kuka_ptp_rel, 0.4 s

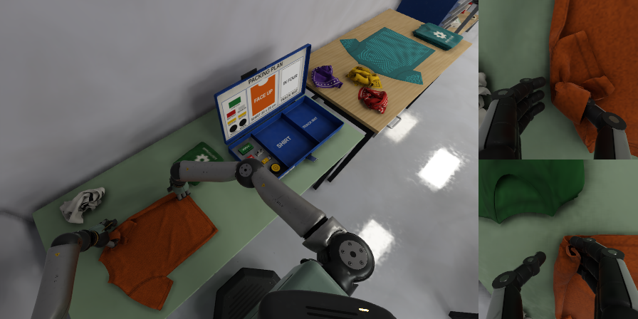R joints 88 3 -118 50 -52 7 -37, 722 -32 30, 27 11 -96, -96 -1 -27, 39, tips 0 -29 145, 23 27 147, 0 28 147, -23 27 147. L joints 88 36 -114 58 -47 14 119, 725 310 34, 28 -19 -94, -96 -2 -28, 43, tips 0 31 145, 23 -27 147, 0 -30 147, -23 -29 147. Torso joints 741. Base. Camera 202 31 1053, 39 -35 -85, -64 -77 3

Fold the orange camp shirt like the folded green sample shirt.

R: PTP_REL {A1 -0.11, A2 -0.68, A3 -0.26, A4 -1.59, A5 -0.02, A6 0.85, A7 -0.53}
R: GRIP(44.8)
R: SET_thumb({thumb_x 0.0, thumb_y -3.8, thumb_z 0.1})
R: SET_index({index_x 0.0, index_y 2.6, index_z -0.3})
R: SET_middle({middle_x 0.0, middle_y 2.3, middle_z -0.4})
R: SET_ring({ring_x 0.0, ring_y 3.7, ring_z -0.4})
L: PTP_REL {A1 0.27, A2 -0.26, A3 -0.05, A4 -0.80, A5 -0.34, A6 0.60, A7 -0.35}
L: GRIP(51.6)
L: SET_thumb({thumb_x 0.0, thumb_y 4.2, thumb_z -0.3})
L: SET_index({index_x 0.0, index_y -4.9, index_z 0.1})
L: SET_middle({middle_x 0.0, middle_y -4.0, middle_z 0.4})
L: SET_ring({ring_x 0.0, ring_y -4.4, ring_z -0.2})
